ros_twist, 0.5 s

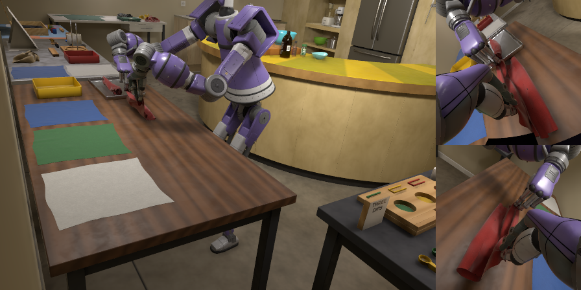R 511 -77 966, 0 0 -100, 5 100 0, 0, tips 16 39 124, 24 49 125, 6 48 126, -10 43 56. L 509 88 967, 0 0 -100, -2 100 0, 0, tips 14 -37 125, 24 -49 125, 6 -50 126, -10 -43 56. Base. Camera 953 1445 1409, -48 -77 -41, -86 50 8

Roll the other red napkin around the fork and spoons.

right_twist: {linear: {x: -0.018, y: 0.001, z: 0.002}, angular: {x: 0.00, y: 0.00, z: 0.00}}
right_gripper: {position: 0.000}
right_thumb: {thumb_x: 0.000, thumb_y: 0.000, thumb_z: 0.000}
right_index: {index_x: 0.000, index_y: 0.000, index_z: 0.000}
right_middle: {middle_x: 0.000, middle_y: 0.000, middle_z: 0.000}
right_ring: {ring_x: 0.000, ring_y: 0.000, ring_z: 0.000}
left_twist: {linear: {x: -0.019, y: 0.000, z: 0.002}, angular: {x: 0.00, y: 0.00, z: 0.00}}
left_gripper: {position: 0.000}
left_thumb: {thumb_x: 0.000, thumb_y: 0.000, thumb_z: 0.000}
left_index: {index_x: 0.000, index_y: 0.000, index_z: 0.000}
left_middle: {middle_x: 0.000, middle_y: 0.000, middle_z: 0.000}
left_ring: {ring_x: 0.000, ring_y: 0.000, ring_z: 0.000}
cmd_vel: {linear: {x: 0.000, y: 0.000}, angular: {z: 0.000}}
